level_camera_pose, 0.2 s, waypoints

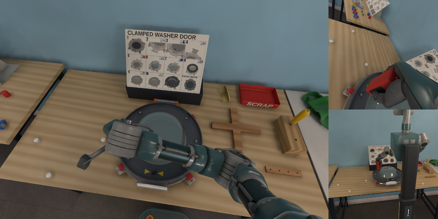R -165 547 235, 2 100 1, -60 0 80, 35, tips 24 22 124, 21 72 126, 3 70 125, -12 65 121, -27 88 110. Base. Camera 1605, 0 82 57, 100 0 0
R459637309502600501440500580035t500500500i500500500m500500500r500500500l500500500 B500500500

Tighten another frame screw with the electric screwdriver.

R459637310502600501440500580020t499529491i500481495m501491497l500501500
